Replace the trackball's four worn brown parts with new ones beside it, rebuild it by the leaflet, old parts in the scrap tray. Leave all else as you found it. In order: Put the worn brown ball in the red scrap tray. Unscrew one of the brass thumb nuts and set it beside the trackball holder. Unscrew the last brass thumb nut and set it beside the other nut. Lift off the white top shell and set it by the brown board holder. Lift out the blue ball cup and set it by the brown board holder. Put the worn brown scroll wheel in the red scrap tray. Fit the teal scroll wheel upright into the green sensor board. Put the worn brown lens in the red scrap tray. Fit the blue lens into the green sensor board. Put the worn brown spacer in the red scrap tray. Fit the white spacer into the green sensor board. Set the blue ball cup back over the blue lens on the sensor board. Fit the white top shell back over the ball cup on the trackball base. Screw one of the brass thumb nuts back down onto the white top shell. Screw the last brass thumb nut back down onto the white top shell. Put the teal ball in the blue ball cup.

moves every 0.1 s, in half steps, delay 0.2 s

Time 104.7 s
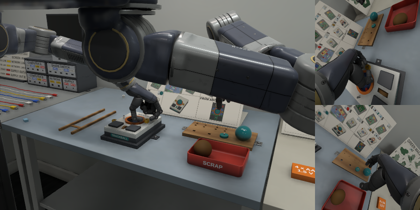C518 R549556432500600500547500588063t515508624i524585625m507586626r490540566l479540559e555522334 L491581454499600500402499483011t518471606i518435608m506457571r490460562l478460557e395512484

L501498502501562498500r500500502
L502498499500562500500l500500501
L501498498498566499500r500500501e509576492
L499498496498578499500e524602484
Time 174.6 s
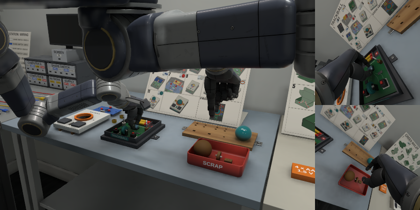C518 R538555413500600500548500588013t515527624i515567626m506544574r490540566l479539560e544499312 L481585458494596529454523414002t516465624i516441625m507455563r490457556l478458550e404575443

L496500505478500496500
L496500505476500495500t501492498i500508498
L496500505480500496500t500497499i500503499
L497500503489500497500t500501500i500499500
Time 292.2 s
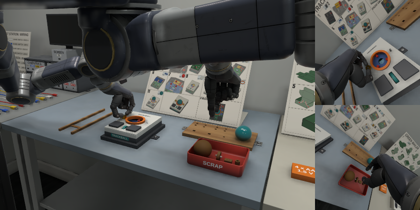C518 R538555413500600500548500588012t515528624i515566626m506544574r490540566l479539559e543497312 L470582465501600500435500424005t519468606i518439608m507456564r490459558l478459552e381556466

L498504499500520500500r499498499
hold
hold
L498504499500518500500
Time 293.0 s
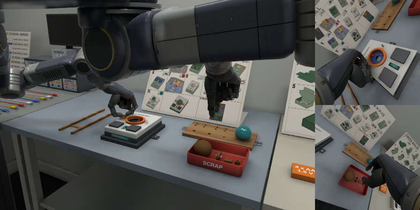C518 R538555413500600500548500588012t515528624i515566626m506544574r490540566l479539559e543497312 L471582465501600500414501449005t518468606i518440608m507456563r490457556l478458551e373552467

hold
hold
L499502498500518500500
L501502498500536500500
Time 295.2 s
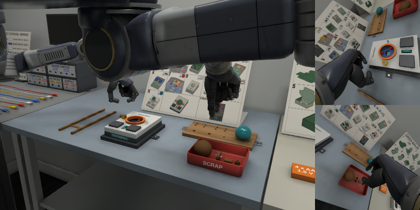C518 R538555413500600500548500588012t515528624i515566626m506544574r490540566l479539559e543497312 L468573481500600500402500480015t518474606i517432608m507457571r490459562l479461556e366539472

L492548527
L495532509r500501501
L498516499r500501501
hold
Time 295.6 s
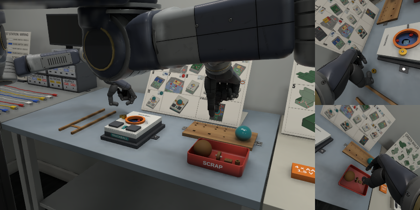C518 R538555413500600500548500588012t515528624i515566626m506544574r490540566l479539559e543497312 L465583494500600499405500470015t517475606i517432608m507457574r490459565l478461559e365543469

hold
hold
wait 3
L498510499
L496522499502498501500
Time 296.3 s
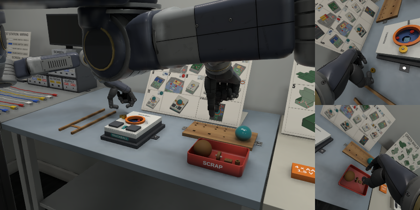C518 R538555413500600500548500588012t515528624i515566626m506544574r490540566l479539559e543497312 L465584494500600500405500470015t517475606i517432608m507457574r490460566l478461559e365543469

L496536501
L496542499t500496500i500504500
L496538499t500489500i501511500
L498524499t500497499i500502499
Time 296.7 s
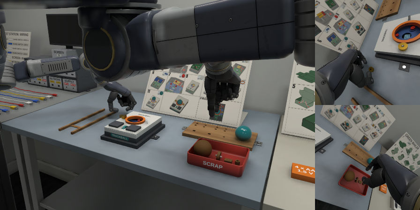C518 R538555413500600500548500588012t515528624i515566626m506544574r490540566l479539559e543497312 L465589494500600500405500469015t517475606i517432608m507457574r490460566l478461559e365545468

L498512499t500500499i500502500
Lt500503499i500501499
Lt500500499i501505499m500500498r500500499l501500499
Lt500496499i501507498m500500497r500500497l501500497
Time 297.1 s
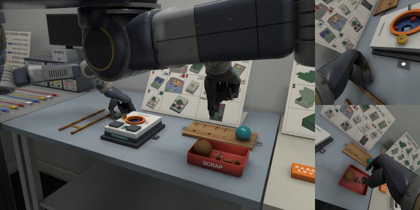C518 R538555413500600500548500588012t515528624i515566626m506544574r490540566l479539559e543497312 L465595494500600501405500469009t517470606i518437607m507457574r490460566l478461559e365549466

Lm500500497
Lt501495498i501506498m500500497r500500497
L499496498t501495498m500500497r500500497l501499498
L499488498t500495498i501506498m500500497l501499498
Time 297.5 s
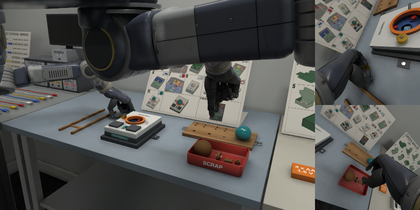C518 R538555413500600500548500588012t515528624i515566626m506544574r490540566l479539559e543497312 L465595494500600501405500469006t517469606i518440607m507457571r490460563l479460556e365549466

L500476500i501507497m500500497r500500497l500500498e499484510
L500456500m500500497r500499497l500500498e499474516
L501436496e501470519
L503418489500494500500m500500497r500499498l500499498e506464523
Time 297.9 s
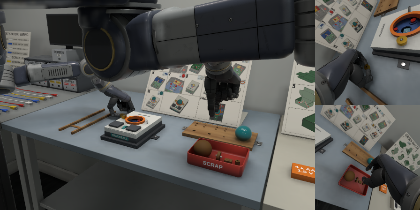C518 R538555413500600500548500588012t515528624i515566626m506544574r490540566l479539559e543497312 L465593494500600501405500469005t518468606i518440608m507457568r490460560l479460554e364547467

L510410480500486500500e511460526
L520428468500476500500
L527454458500468500500m500499499r500499498l500499499
L531478453500464500500
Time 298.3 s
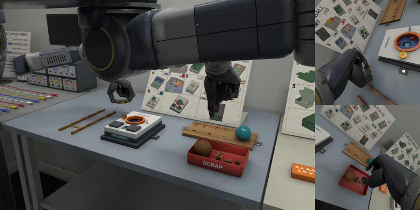C518 R538555413500600500548500588012t515528624i515566626m506544574r490540566l479539559e543497312 L466574491500600501407500462004t518468606i518440608m507457564r490459558l478459552e367538473

L531494451500462500500
L531500451498462499500
L531500451500464500500
L530500450500464500500e576498512
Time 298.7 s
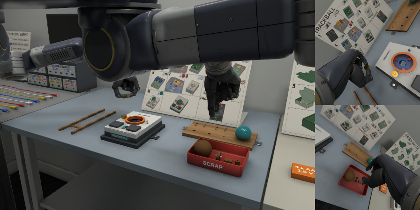C518 R538555413500600500548500588012t515528624i515566626m506544574r490540566l479539559e543497312 L472570482500600501419500442005t518468606i518440608m507456563r490458556l478458551e375538475

L530500450500462500500
L531498451500462500500
L531500451500462500500
L530500450500464500500
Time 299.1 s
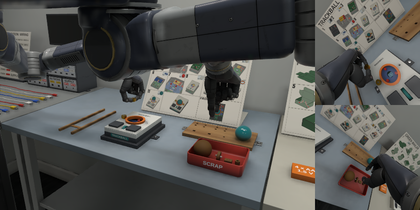C518 R538555413500600500548500588012t515528624i515566626m506544574r490540566l479539559e543497312 L480570471500600501441500419005t518468606i518440608m507456563r490458556l478458551e396539477

L529500452500464500500
L528500454500464500500e588496478
L527502458500466500500e579484482
L521512466500476500500e556480488
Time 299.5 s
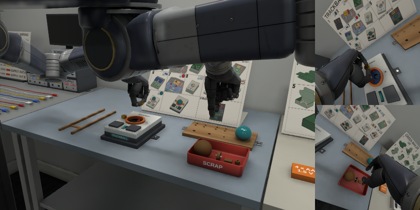C518 R538555413500600500548500588012t515528624i515566626m506544574r490540566l479539559e543497312 L486570461500600500462500407005t518468606i518440608m507456563r490458556l478458551e411540475

L511526476500484500500e531486493
L503530489e513490498
L499526498e501494502
L498514501e497496503
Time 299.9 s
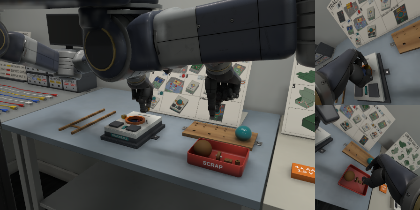C518 R539555413500600500548500588012t515528624i515566626m506544574r490540566l479539559e543497312 L491573454500600501481501402005t518468606i518440608m507456563r490458556l478458551e423537471

L498504499
hold
L498500499
hold
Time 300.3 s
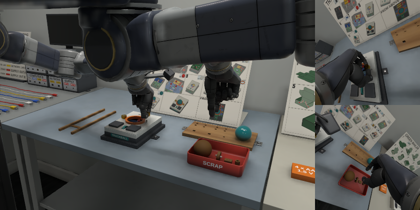C518 R538555413500600500548500588012t515528624i515566626m506544574r490540566l479539559e543497312 L491577454500600501482500402005t518468606i518440608m507456563r490458556l478458551e423536472

L496500499500498500500
hold
hold
L498498499
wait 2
L496506501
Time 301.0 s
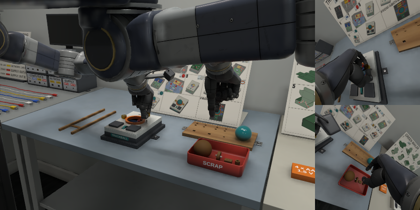C518 R538555413500600500548500588012t515528624i515566626m506544574r490540566l479539559e543497312 L491577454500600500482500402005t518468606i518440608m507456563r490458556l478458551e423536472

L494512500
L494514500498502499500t498497498m500499499r500499500
L496514499
L496512499
L496512499
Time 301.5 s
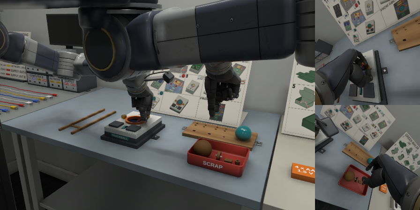C518 R538555413500600500548500588012t515528624i515566626m506544574r490540566l479539559e543497312 L491580454500600500482500402005t518468606i518440608m507455563r490458556l478458551e422538472

L498510499
L498510499
hold
hold
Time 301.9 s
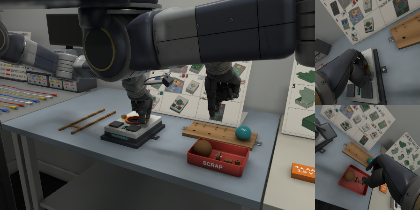C518 R539555413500600500548500588012t515528624i515566626m506544574r490540566l479539559e543497312 L491582454500600500482500402005t517467606i518440608m507455562r490457556l478458551e422539471

hold
Lt500499499i501504498
Lt500499500i500501500
Lt500502500i500499500
Lt500503500i500497500
Lt500504501i500496500
Lt499505500i499495500m500501503r500501502l500501501
Lt500503500m500501506r500503503l500500503
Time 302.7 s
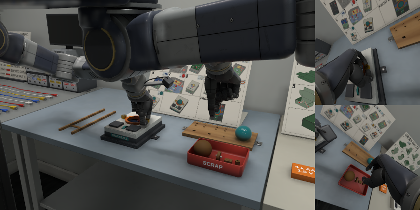C518 R538555413500600500548500588012t515528624i515566626m506544574r490540566l479539559e543497312 L491583454500600500482500402008t517469606i518438608m507455562r490457556l478458551e421539471

Lm500500507r500502506l500501504
L498496499t501495500i501505500m499501509r500501508l501502507
L498490499t501490500
L498488499t500492500
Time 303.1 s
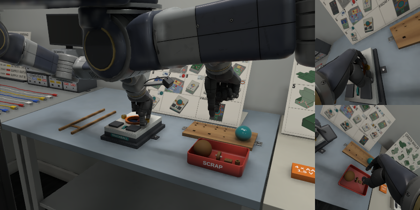C518 R539555413500600500548500588012t515528624i515566626m506544574r490540566l479539559e543497312 L491583454500600500482500402014t517473606i517433608m507456568r490460559l478459554e421539471

Lt500503500i501505500
L500498500501512498500t500503499i500502499
L499498502501534498500t500500498i500504498m500500499r500500499l500500499e471484519
L498498501500562500500t500496498i500504497m501500497r500500497l500500497
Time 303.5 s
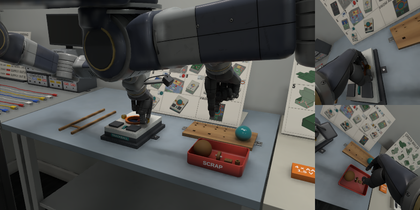C518 R539555413500600500548500588012t515528624i515566626m506544574r490540566l479539559e543497312 L491582454500600500481500402007t517470607i518438609m506457574r490460566l479461559e421539472

L498498501500590500500t500497498l501500497e416472535
L500500500500606500500t500497498m500500497r500500497
L500498500501612498500t500497498i501504498m500500497r500500497l501499498e400462526
L500498500499604498500m500500497l500500498e420444522
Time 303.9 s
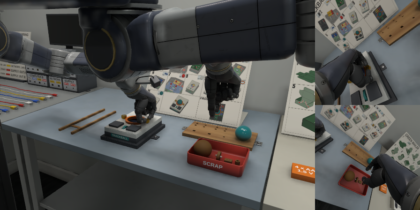C518 R538555413500600500548500588012t515528624i515566626m506544574r490540566l479539559e543497312 L491582454499600500433500425005t518469606i518440607m507457571r490460563l479461557e405533479

L500498500498588499500t500495498i501507498m500500497r500500497l500500498
L501498498498578499500m500500497r500500497l500500498e470456510
L501500498499574498500m500500497l500499498
L500500500499572498500
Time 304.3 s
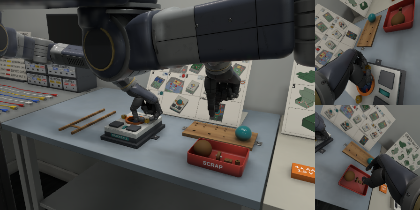C518 R538555413500600500548500588012t515528624i515566626m506544574r490540566l479539559e543497312 L491582454499600500402499481005t518468606i518439607m507457568r491460560l479460554e394525482

L500500500501570498500m500499497r499499498l500499498
L500500500500574500500e522522496
L501500498498582499500e541518496
L501500498498590499500t499495497m500499499r500498499l500499499
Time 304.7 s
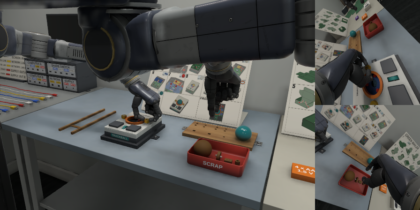C518 R538555413500600500548500588012t515528624i515566626m506544574r490540566l479539559e543497312 L492582454500600501406499535005t519468606i518440608m507456565r490460558l479459552e393522483

L501500496500598500500
L499500496500606500500e599502482
L499500496500612500500
L499500496500612500500e619480465
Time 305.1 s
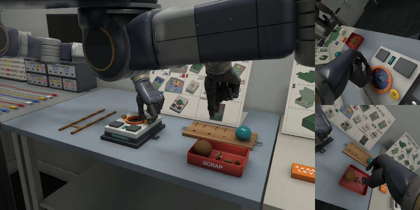C518 R538555413500600500548500588012t515528624i515566626m506544574r490540566l479539559e543497312 L492582454500600501456499590006t519468606i518440608m506455563r490458556l478458551e410526480

L497500495499612502500
L497500495501610502500t499496498i501506497
L497498497501592502500t499499499i500502499e579482453
L497498497501564502500t500501500i500499500
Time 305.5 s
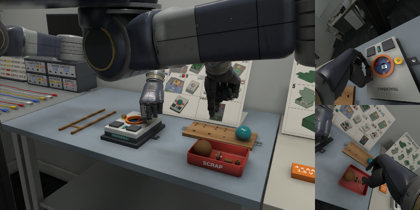C518 R538555413500600500548500588012t515528624i515566626m506544574r490540566l479539559e543497312 L492582453501600500537500593006t519468606i518440608m507455563r490457556l478458551e433522471

L496498499501516502500t500502500i500498500
L496498499500470500500t500504500i500497500e483500514
L498498501500430500500t500504500i500497500
L498496501500402500500t500502500i500497500m500501502r500501501l500501501
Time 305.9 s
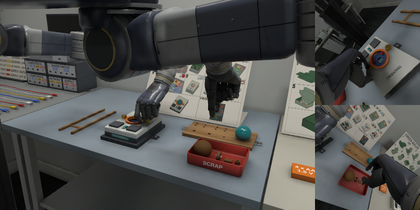C518 R539555413500600500548500588012t515528624i515566626m506544574r490540566l479539559e543497312 L492582453500600500564500577008t519469606i518438608m507455563r490457556l478458551e437520469

L498496501500390500500t499500500m500501506r500503503e403524546
L498494501500388500500r500502506l501502505
L496496501498388499500m500500506r500501504l501501504e390514532
L498498501498388499500m500500506r500500503l501501506
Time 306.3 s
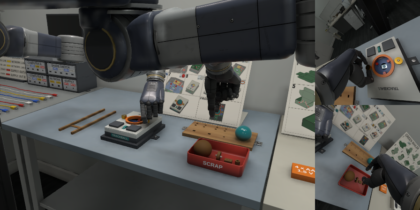C518 R538555413500600500548500588012t515528624i515566626m506544574r490540566l479539559e543497312 L492581454500600501507499600012t519472606i518435608m507456565r490459557l478459551e423523476

L496498501498398499500r500500502e412494515
L496498499499408498500m500500503r500500502l500501504e433466513
L496498501501416498500m500500502r500500502l500500502
L496500501500426500500r500500502l500500501e470446508
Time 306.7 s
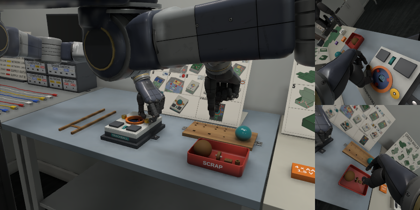C518 R538555413500600500548500588012t515528624i515566626m506544574r490540566l479539559e543497312 L492581454499600500427500568011t518472606i518435608m506456573r490460562l479461558e398522482

L496500499500432500500r500500502
L497500497500434500500r500500502e493484502
L495500496498432499500e493544496
L496498499500426500500e499588489
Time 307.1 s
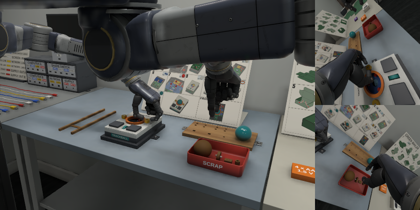C518 R538555413500600500548500588012t515528624i515566626m506544574r490540566l479539559e543497312 L492581455499600501403499526011t518472606i518435608m506456574r490460565l479461559e394513484

L498498501502420499500e517610478
L498500501502406499500e546602472
L496502501500394500500t500496500i500505499
L496502499500388500500t500495500e601540470
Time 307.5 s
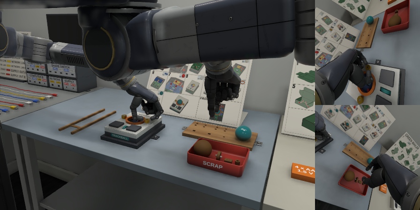C518 R538555413500600500548500588012t515528624i515566626m506544574r490540566l479539559e543496312 L491581454500600500404500472011t518472606i518435608m506456574r490460566l479461559e395528481

L497502497501392502500i500505500
L497502497501412502500t500499500i501505500
L497504497501440502500t500500499i500501499m500500499
L496504499501488502500t501498498i501502498m500500497r500499498l500500498e516500494
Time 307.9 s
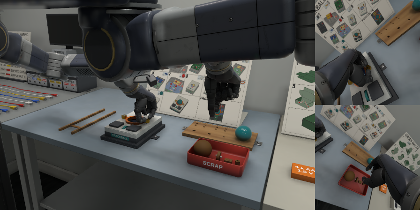C518 R538555413500600500548500588012t515528624i515566626m506544574r490540566l479539559e543496312 L491581454501600499453500412006t517468607i518439608m507456574r490460566l479461559e413540474

L496504499501534502500r500500497
L498502501499574502500t501496499i501505498m500500497l501500497e432478532
L499502504499600502500m500500497r500500497
L499502504499610502500i501506498m500500497r500500497l501499498e397468532
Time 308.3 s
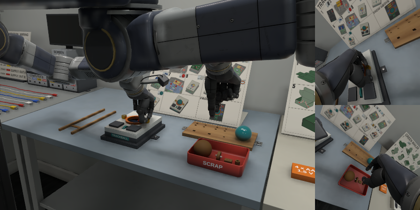C518 R539556413500600500548500588012t515528624i515566626m506544574r490540566l479539559e543497312 L491581454501600500465501406005t518468605i518439607m507456572r490459564l478461558e417541472

L499504502500610500500t500495498m500500497r500500497l500500498e411456525
L500504500500600500500t499495498i501507497m500500497r500500497l500500498e435444522
L498504499500586500500
L500504500500580500500m500500497r500499497l500499498
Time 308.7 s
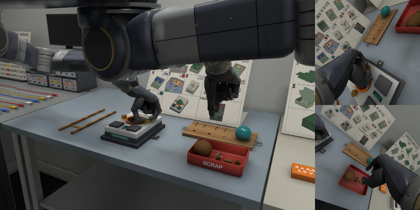C518 R538555413500600500548500588012t515528624i515566626m506544574r490540566l479539559e543497312 L492581454500600500406500467005t519468606i519439608m507456568r490460561l479460555e395530481

L499502502498578499500
L499502502498574499500m500500497l500499498
L500502500501576498500m500499498r499499499
L500502500501582498500e539512497
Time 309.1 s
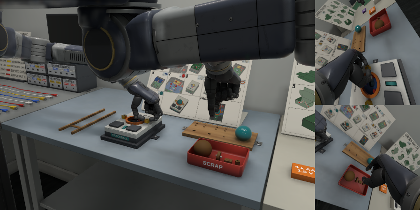C518 R538555413500600500548500588012t515528624i515566626m506544574r490540566l479539559e543496312 L492581454499600500402499519005t518468606i518439608m507456565r490459558l479460553e392525482

L501502498498588499500e557504496
L501502498498598499500r500499499l500499499
L501502498500606500500e599500484
L501502496500612500500
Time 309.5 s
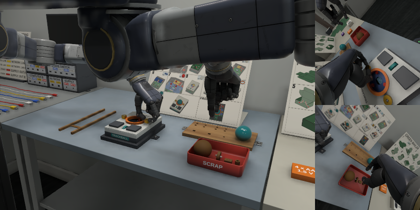C518 R538555413500600500548500588012t515528624i515566626m506544574r490540566l479539559e543496312 L492581454500600501436499577005t519467606i518439608m507455563r490458557l478459552e404528481

L499502496498612499500e616478468
L499502496498612499500
L497502495500612500500t499496499r500499500
L497502495499596502500t499498500i500503499e590478452
